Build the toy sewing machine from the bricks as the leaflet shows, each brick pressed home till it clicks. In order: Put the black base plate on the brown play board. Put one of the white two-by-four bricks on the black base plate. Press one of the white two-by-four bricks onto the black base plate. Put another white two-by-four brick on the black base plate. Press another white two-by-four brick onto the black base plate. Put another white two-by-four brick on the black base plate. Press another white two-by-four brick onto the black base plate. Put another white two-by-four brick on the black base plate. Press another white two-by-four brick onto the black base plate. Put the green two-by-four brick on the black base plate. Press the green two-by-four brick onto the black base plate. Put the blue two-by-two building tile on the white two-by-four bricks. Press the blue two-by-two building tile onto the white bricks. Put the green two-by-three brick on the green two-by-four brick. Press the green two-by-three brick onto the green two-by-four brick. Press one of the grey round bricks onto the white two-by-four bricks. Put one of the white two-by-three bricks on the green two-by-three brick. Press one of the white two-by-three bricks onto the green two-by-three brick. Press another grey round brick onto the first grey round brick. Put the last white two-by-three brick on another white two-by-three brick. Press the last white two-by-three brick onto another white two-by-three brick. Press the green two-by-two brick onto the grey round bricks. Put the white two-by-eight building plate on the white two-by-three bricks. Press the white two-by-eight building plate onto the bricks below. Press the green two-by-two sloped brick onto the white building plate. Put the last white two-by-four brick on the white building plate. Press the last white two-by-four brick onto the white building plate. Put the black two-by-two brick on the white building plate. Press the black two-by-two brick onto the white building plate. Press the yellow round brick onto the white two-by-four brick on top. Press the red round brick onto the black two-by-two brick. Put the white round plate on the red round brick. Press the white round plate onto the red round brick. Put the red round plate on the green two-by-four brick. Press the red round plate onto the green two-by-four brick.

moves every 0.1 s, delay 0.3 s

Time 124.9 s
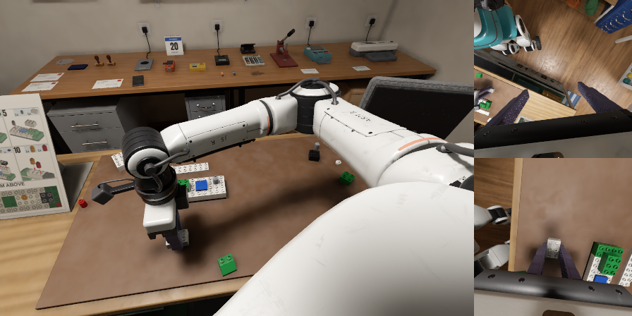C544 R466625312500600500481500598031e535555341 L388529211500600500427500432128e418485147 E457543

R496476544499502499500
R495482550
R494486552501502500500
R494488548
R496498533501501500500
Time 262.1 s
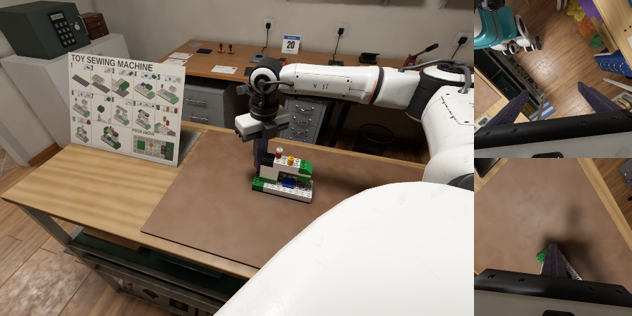C544 R515617364501600500590500545000e584546334 L388528211500600500427500432128e418485147 E457543

R500455500e500489501
R502449499e500487501
R507451496e502488500
R522465487
R536480479500500500540
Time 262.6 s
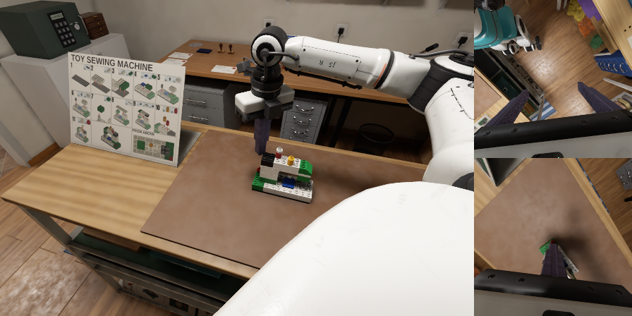C544 R516598364500600500590500545000e584541335 L388528211500600500427500432128e418485147 E457543

R544492474500500500540
R546498472499500500540
R546500472499500499540
R546501472499500499540
R547501472499500500540e535497452
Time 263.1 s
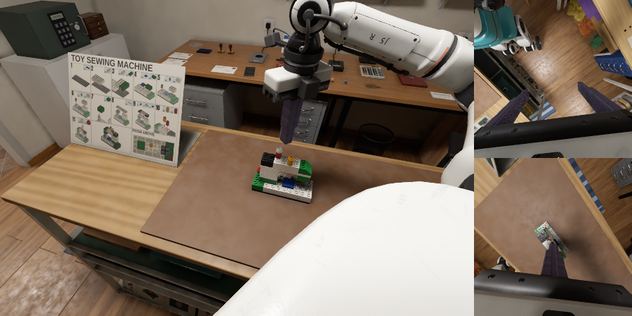C544 R532587354500600501590500545008e596538327 L388528211500600500427500432128e418485147 E457543

R547500472e531501449
R545500473e526501447
R542501475499500499500e520491447
R532501481e513490458
R520500488e507491472
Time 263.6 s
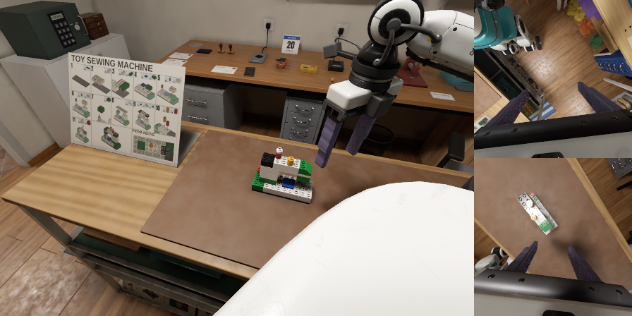C544 R560587338499600501590500544080e620537295 L388529211500600500427500432128e418485147 E457543

R509500494e503493486
hold
R500500500
hold
hold
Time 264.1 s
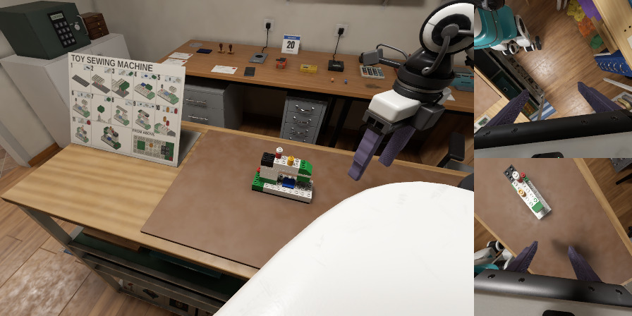C544 R570587332500600500590500545080e624533281 L388528211500600500427500432128e418485147 E457543

hold
hold
hold
hold
hold
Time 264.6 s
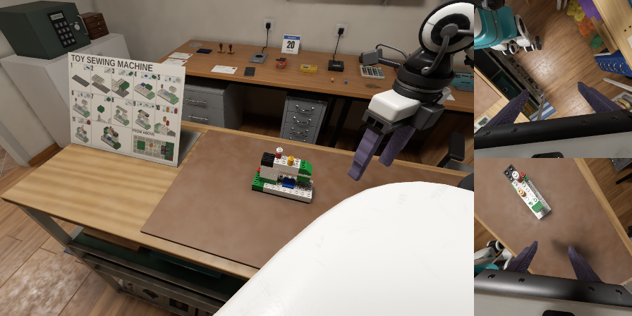C544 R570587332500600500590500544080e624533282 L388528211500600500427500432128e418485147 E457543

hold
hold
hold
hold
hold
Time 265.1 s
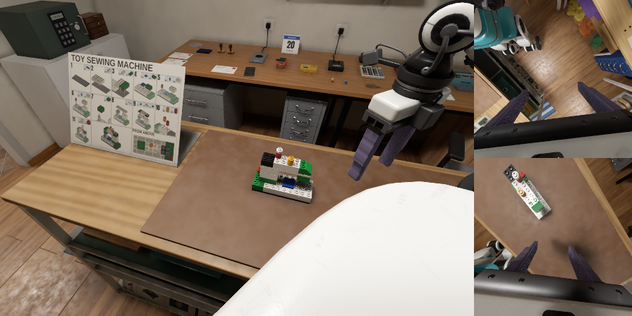C544 R570587332500600500590500544080e624533282 L388528211500600500427500432128e418485147 E457543

done
